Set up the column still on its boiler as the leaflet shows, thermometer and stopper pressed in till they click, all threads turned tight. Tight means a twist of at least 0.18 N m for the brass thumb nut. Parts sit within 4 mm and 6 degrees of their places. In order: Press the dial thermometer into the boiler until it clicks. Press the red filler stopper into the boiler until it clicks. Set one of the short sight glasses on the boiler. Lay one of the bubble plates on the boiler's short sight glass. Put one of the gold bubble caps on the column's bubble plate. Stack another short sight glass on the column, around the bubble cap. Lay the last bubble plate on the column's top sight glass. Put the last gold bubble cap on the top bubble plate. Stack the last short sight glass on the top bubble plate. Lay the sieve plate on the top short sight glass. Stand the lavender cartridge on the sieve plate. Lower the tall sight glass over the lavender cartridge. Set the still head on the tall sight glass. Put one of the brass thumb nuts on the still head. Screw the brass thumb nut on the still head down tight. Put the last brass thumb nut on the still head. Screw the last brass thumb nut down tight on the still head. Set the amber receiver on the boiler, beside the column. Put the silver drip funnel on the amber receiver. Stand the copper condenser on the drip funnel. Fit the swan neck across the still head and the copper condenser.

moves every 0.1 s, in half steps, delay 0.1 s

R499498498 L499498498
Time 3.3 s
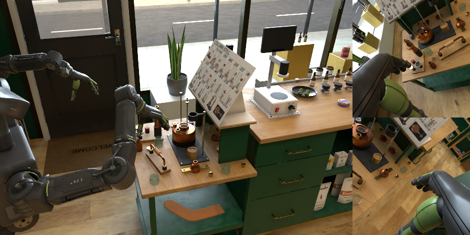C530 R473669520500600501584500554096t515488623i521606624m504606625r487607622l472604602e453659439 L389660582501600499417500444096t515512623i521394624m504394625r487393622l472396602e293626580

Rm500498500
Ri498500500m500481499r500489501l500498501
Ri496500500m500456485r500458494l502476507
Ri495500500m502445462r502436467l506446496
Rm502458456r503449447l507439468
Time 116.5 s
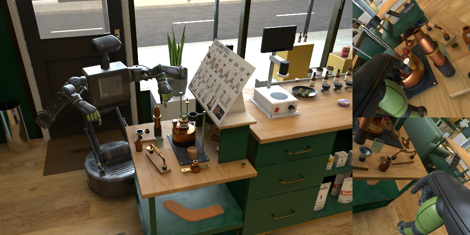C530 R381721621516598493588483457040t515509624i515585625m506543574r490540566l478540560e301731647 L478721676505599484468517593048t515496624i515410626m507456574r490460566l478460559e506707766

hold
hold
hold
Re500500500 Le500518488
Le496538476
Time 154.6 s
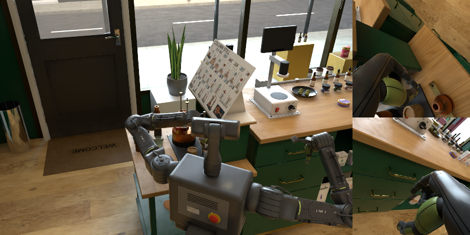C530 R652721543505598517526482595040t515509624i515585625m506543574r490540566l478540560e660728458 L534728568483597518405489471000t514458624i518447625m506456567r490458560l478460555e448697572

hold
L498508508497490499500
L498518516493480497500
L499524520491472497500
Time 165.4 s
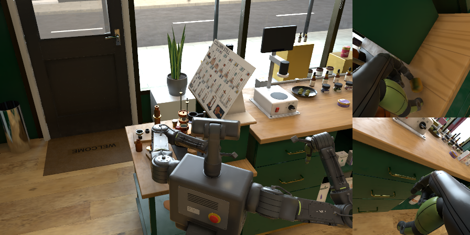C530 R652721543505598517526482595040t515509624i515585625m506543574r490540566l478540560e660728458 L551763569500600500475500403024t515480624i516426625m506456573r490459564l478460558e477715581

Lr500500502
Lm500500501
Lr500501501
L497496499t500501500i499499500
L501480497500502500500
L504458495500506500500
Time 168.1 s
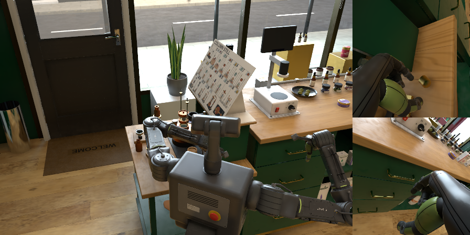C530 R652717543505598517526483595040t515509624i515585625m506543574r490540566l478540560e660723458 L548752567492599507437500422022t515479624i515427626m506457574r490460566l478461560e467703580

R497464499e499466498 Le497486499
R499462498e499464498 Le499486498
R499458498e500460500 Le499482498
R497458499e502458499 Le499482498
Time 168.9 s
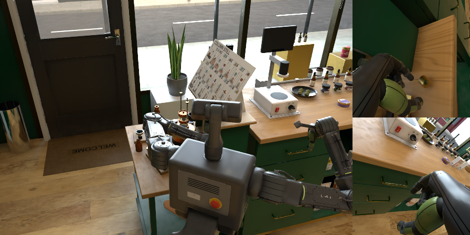C530 R652700543505598517526483595040t515509624i515585625m506543574r490540566l478540560e660706458 L548752567492599506437500422022t515479624i515427626m506457574r490460566l478461560e467696579

R497454499e500458500 Le499482496
R497458499e500460500 Le499482496
R497460499e500462500 Le501482497
R496464498e500464500 Le501484497
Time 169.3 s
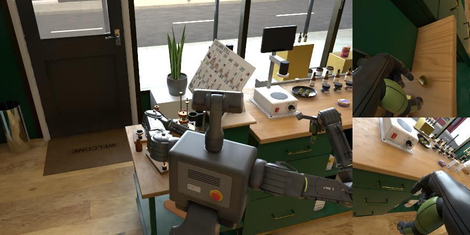C530 R652691543505598517526482595040t515509624i515585625m506543574r490540566l478540560e660697458 L548752567492599506437500422022t515479624i515427626m506457574r490460566l478461560e467692578

R498466497e500468500 L499496498e501486497
R499470498e500472500 Le501488497
R497474499e500476500 Le501488497
R497478499e500482500 Le501490497
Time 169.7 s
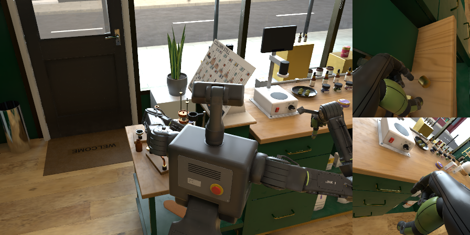C530 R652685543505598517526483595040t515509624i515585625m506543574r490540566l478540560e660691458 L548752567492599506437500422022t515479624i515427626m506457574r490460566l478461560e468689578

R497484499e500488500
hold
hold
hold
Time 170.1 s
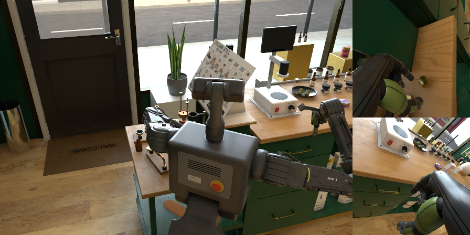C530 R652682543505598517526482595040t515509624i515585625m506543574r490540566l478540560e660689458 L548752567492599506437500422022t515479624i515427626m506457574r490460566l478461560e468689578

hold
L500494500503510505500
L504490502507518507500
L507488503509524511500
L507490500512530511500
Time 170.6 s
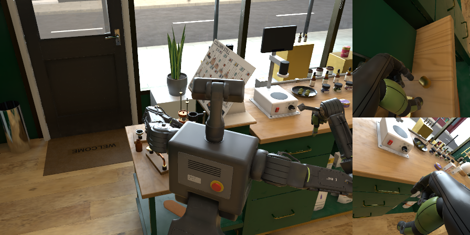C530 R652682543505598517526482595040t515509624i515585625m506543574r490540566l478540560e660689458 L549751568489599511430500428022t515479624i515427626m506457574r490460566l478461560e469686578

L507490500515532512500
L507490500515532512500
L506490501514532510500
L504492499514530510500e506480506
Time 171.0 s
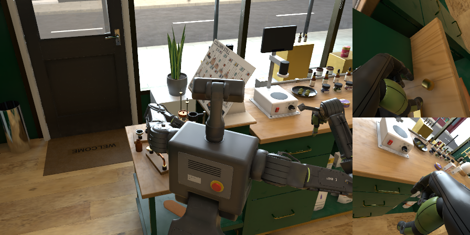C530 R652682543505598517526482595040t515509624i515585625m506543574r490540566l478540560e660689458 L551749569484596524415499447022t515479624i515427626m506457574r490460566l478461560e471683580

L504494499515530509500e512480504
L506494498516532506500
L504494499518532505500
L502496499518530505500
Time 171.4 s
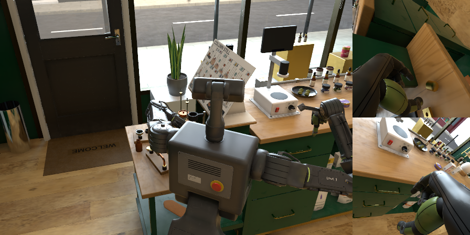C530 R652682543505598517526482595040t515509624i515585625m506543574r490540566l478540560e660689458 L552748569485591538405498468022t515479624i515427626m506457574r490460566l478461560e473680580

L502498499517530504500
L501500497518530502500
L498504494520532501500e493494500
L497508492519532500500
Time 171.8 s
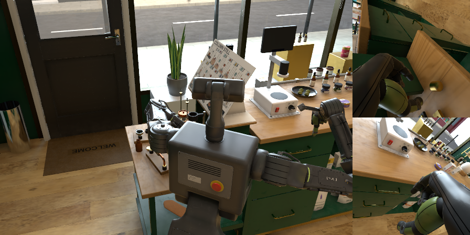C530 R652682543505598517526482595040t515509624i515585625m506543574r490540566l478540560e660689458 L553748570493584553401498490022t515479624i515427626m506457574r490460566l478461560e472678580

L496514493518530498500
L493520493518526498500
L493522493515522497500
L494520494511518498500
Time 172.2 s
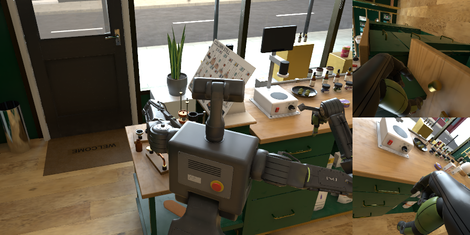C530 R652682543505598517526482595040t515509624i515585625m506543574r490540566l478540560e660689458 L553752568506576564401499511022t515479624i515427626m506457575r490460566l478461560e468681579

L495512496506510498500
L497504499
hold
hold
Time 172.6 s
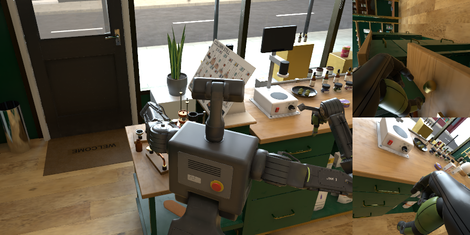C530 R652682543505598517526482595040t515509624i515585625m506543574r490540566l478540560e660689458 L553754568511574567401499517022t515479624i515427626m506457575r490460566l478461560e467683579

L495510496503508498500
L492524495508514497500
L491532497509514496500e476536485
L492530495509512496500e476536485
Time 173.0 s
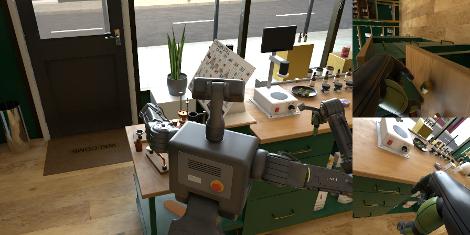C530 R652682543505598517526482595040t515509624i515585625m506543574r490540566l478540560e660689458 L553757568516571568403499524022t515479624i515427626m506457575r490460566l478461560e464687577

L493526497508512497500
L496522498505510497500
L497514499503506498500
hold
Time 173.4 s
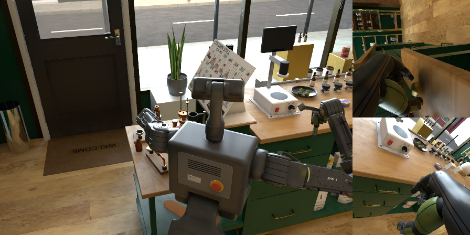C530 R652682543505598517526482595040t515509624i515585625m506543574r490540566l478540560e660689458 L552763567523567570405500531022t515479624i515427626m506457575r490460566l478461560e461691575

hold
Lt500495500i500507499
hold
hold
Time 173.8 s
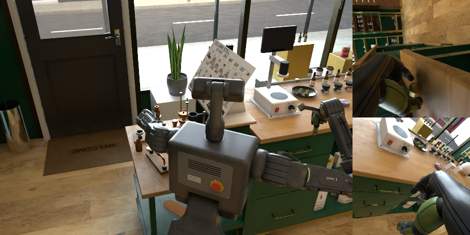C530 R652682543505598517526482595040t515509624i515585625m506543574r490540566l478540560e660689458 L552763567523567570405500531017t515476624i515432625m506457575r490460566l478461560e461691575

Lt500496500i500504500
Li500503500
Lt500496500i500503500
Lt500496500i500504500
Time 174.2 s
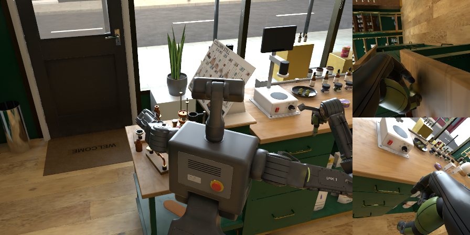C530 R652682543505598517526482595040t515509624i515585625m506543574r490540566l478540560e660689458 L552763567523567570405500531012t515472624i516435625m506457575r490460566l478461560e461691575

Lt499500500
L499498498t500496499i500504499m500500499r500500499l501500499
Lt501490497i501509497m500500497r500500497l501500497
Lt502485496i502512496
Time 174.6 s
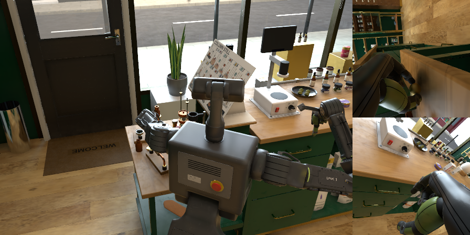C530 R652682543505598517526482595040t515509624i515585625m506543574r490540566l478540560e660689458 L552763567523567570405500531010t515472624i515437625m506457573r490460565l479461559e461691575

Lt501486496m500500497r500500497l501500497
Lt501485496i502513496m500500497r500500497l501500497
Lt501486496m500500497r500500497
Lm500500497r500500497l500500498
